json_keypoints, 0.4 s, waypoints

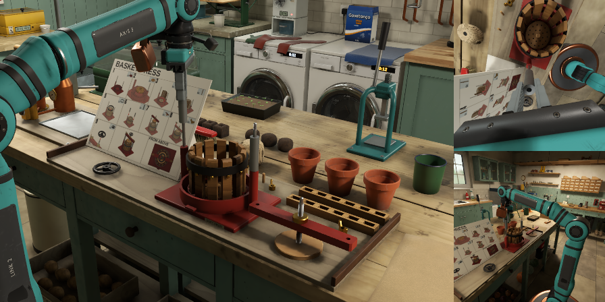R 535 185 281, 0 -1 -100, -59 -81 0, 21. Camera 15 -969 660, 45 80 -39, 87 -49 0
{"arm": {"points": [534.6, 185.9, 401.3, 547.2, 201.5, 281.2, 522.7, 168.2, 281.4]}}

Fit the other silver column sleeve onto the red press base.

{"arm": {"points": [534.5, 185.0, 350.5, 540.4, 192.3, 230.5, 528.5, 176.0, 230.6]}}
